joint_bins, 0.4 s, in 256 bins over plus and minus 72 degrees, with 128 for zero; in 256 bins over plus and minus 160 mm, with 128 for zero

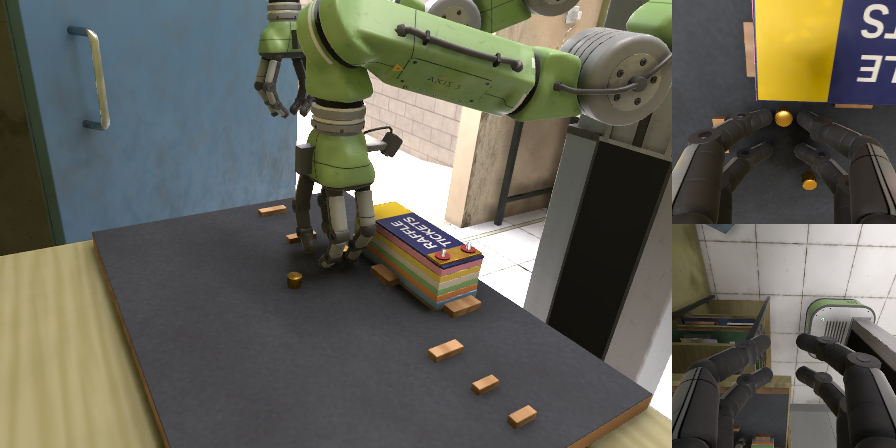R joints 32 -16 69 60 114 163 -105, 422 -380 1016, 0 14 -99, -100 -5 0, 23, tips 18 -20 147, 18 20 147, -18 20 147, -18 -20 147. L joints -24 21 22 60 133 130 67, 546 -7 937, 0 0 -100, -1 100 0, 22, tips 18 19 147, 18 -19 146, -18 -19 147, -18 19 147. Torso joints 824. Base. Camera 838 465 1235, -48 -76 -43, -86 51 6

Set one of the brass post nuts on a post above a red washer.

128 128 128 128 128 128 128 47 128 128 128 128 128 128 128 128 128 128 128 128 128 128 127 128 129 127 129 36 128 125 128 128 131 128 128 131 128 128 125 128 128 128 128 128
